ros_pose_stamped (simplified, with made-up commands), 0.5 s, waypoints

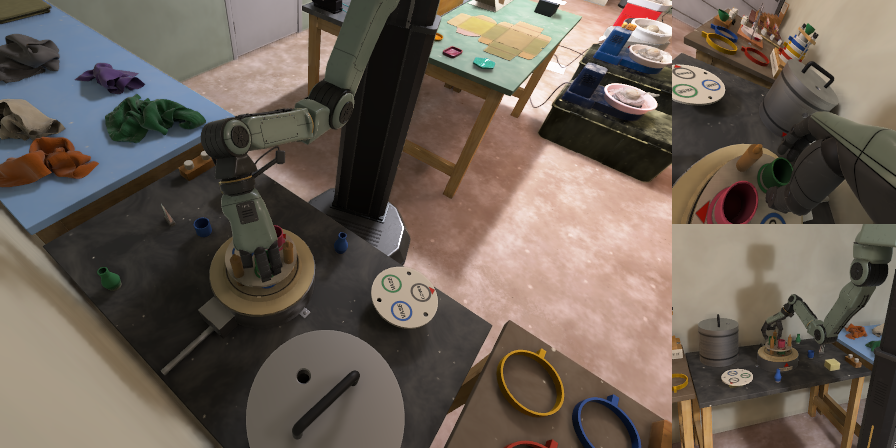R 688 -73 174, 0 0 -100, 76 65 0, 53, tips 19 20 149, 31 93 150, 8 92 150, -13 49 78. Base. Camera 1050 161 816, -61 -14 -78, -32 95 8
pose: {position: {x: 0.6881, y: -0.0727, z: 0.1740}, orientation: {x: -0.420, y: -0.908, z: -0.001, w: 0.002}}
gripper: {position: 0.0535}
thumb: {thumb_x: 0.0193, thumb_y: 0.0198, thumb_z: 0.1488}
index: {index_x: 0.0310, index_y: 0.0925, index_z: 0.1499}
middle: {middle_x: 0.0080, middle_y: 0.0922, middle_z: 0.1498}
ring: {ring_x: -0.0133, ring_y: 0.0485, ring_z: 0.0784}
base: {forward: 0.0000, left: 0.0000, turn_left: 0.000}

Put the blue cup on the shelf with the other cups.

pose: {position: {x: 0.6781, y: -0.0954, z: 0.2424}, orientation: {x: -0.452, y: -0.892, z: -0.001, w: 0.002}}
gripper: {position: 0.0615}
thumb: {thumb_x: 0.0193, thumb_y: 0.0160, thumb_z: 0.1488}
index: {index_x: 0.0310, index_y: 0.0958, index_z: 0.1499}
middle: {middle_x: 0.0080, middle_y: 0.0969, middle_z: 0.1496}
ring: {ring_x: -0.0133, ring_y: 0.0485, ring_z: 0.0798}
base: {forward: -0.0001, left: 0.0000, turn_left: 0.001}
